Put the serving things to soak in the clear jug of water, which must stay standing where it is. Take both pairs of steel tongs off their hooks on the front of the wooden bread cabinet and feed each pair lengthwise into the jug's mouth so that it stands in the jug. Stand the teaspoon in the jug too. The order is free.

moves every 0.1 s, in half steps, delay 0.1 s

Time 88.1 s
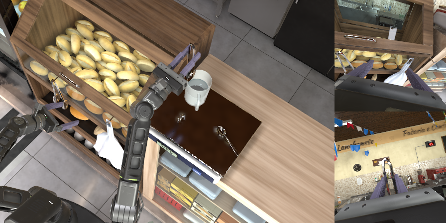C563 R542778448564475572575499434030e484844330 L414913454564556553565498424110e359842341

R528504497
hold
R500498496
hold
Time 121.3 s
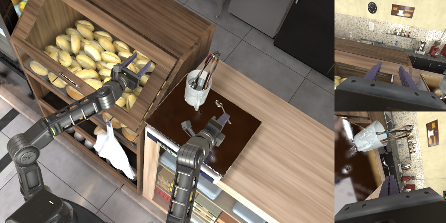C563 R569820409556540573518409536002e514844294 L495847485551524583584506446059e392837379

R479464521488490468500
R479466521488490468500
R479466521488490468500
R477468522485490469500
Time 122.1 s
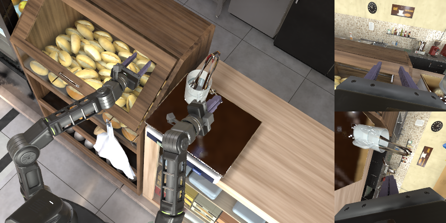C563 R560807420560528575469422554002e512845307 L495847485551524583584506446059e392837379

R474480523486488467500
R474482523485488469500
R476488524485490469500
R472492527485490469500
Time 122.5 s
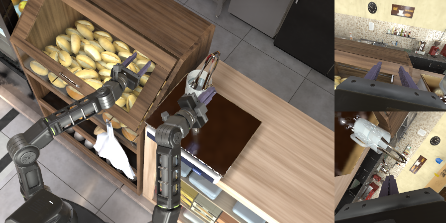C563 R554803426560522577445441559002e510845311 L494847485551524583584506446059e392837379

R471494526485490469500
R471496526485490469500
R471502526485488471500
R471506524485488471500
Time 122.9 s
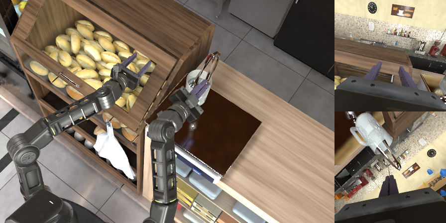C563 R548803432558518579430461560002e509845314 L494847485551524583584506446059e392837379

R471508524486490472500
R472512523487490475500
R477512518489492480500
R484512510491494485500
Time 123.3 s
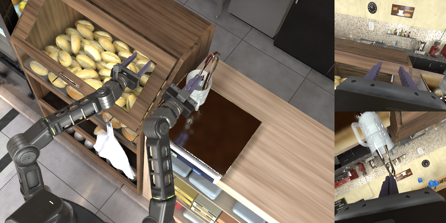C563 R543805438555515582420483557002e510846315 L494848485551524583584506446059e391837379

R491506505495496491500
hold
hold
hold
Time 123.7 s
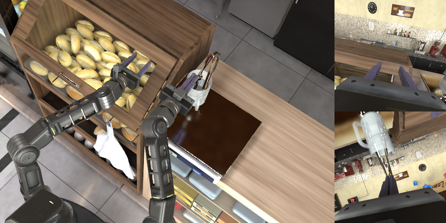C563 R541807440554515583418489556002e510846315 L494848485551524583584506446059e391837379

hold
hold
R500498496
hold
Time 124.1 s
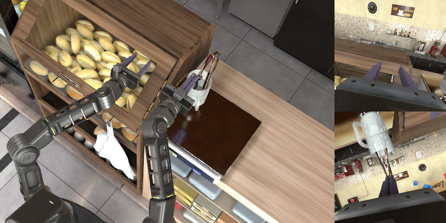C563 R541807440554515583418489556002e510846315 L494848485551524583584506446059e391837379

hold
hold
R504518506494500504500
R511538514488500508500
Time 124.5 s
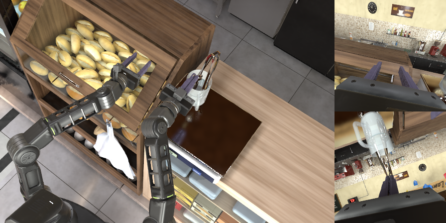C563 R542808440554517582418489556002e510846316 L494847485551524583584506446059e391837379

R514550522484500510500
R516556523482502511500
R516558523482502511500
R514554522483500512500 L497498497
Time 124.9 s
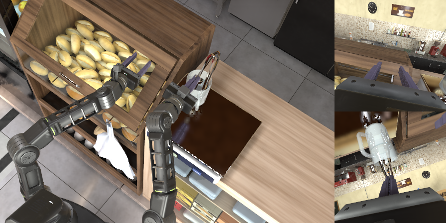C563 R545819445553530579419489558002e509850325 L495848485551524583584506446059e392837379

R511548518486500511500
R511540514488500508500
R508528510491500505500
R504518506495500502500
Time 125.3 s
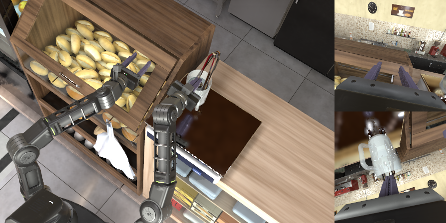C563 R548829449550543576420489559002e506854333 L494848485551524583584506446059e391837379

R500508500
hold
hold
R499498497499500502500
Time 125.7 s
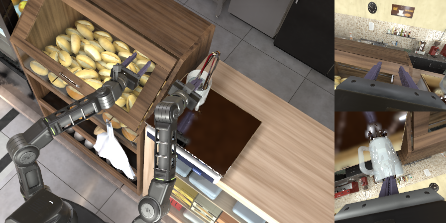C563 R549831450550544575420490559002e506854334 L494848485551524583584506446059e391837379

hold
hold
R499498497501500498510
hold
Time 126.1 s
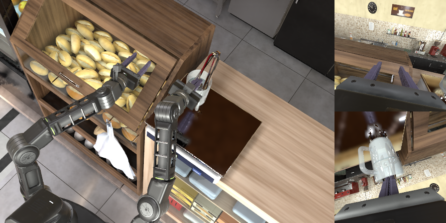C563 R549831450549545575420490559002e506854335 L494848485551524583584506446059e391837379

hold
hold
hold
hold
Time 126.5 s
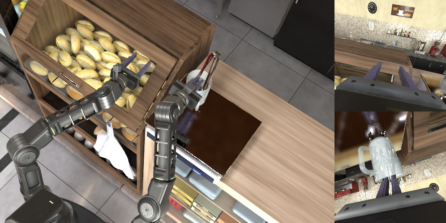C563 R549831450550544575420490559012e506854334 L494848485551524583584506446059e391837379

R498496495
R491484485
R485468476
R476454465
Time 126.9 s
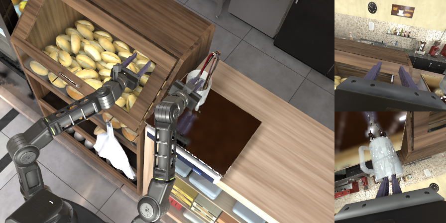C563 R547828448550544575420490559012e504853334 L494848485551524583584506446059e391837379

R470446454
R463458441
R456480432502500501540e524462414
R461494432500500500540e517462409
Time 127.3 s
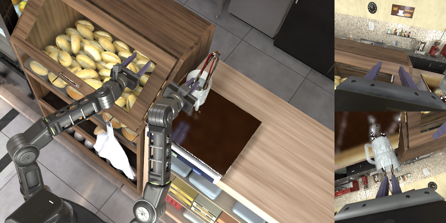C563 R540819438550544575420490559012e505847323 L494848486551524583584506446059e391838379

R467502441499500502540
R477502463499500502540
R490502484497500501540
R495502496497500501536
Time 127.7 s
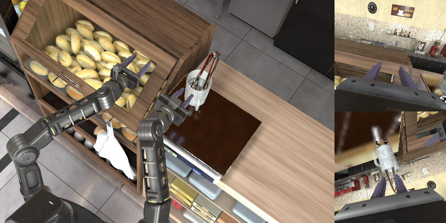C563 R534819428550544575420490559043e506843312 L494848485551524583584506446059e391837379

hold
R499498497
hold
hold
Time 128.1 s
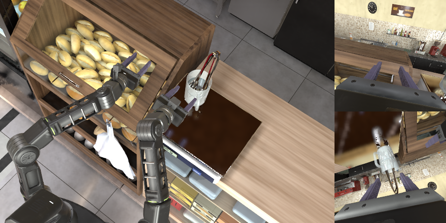C563 R534820428550545574420490559070e505843312 L494848485551524583584506446059e391837379

R499498497
hold
hold
hold
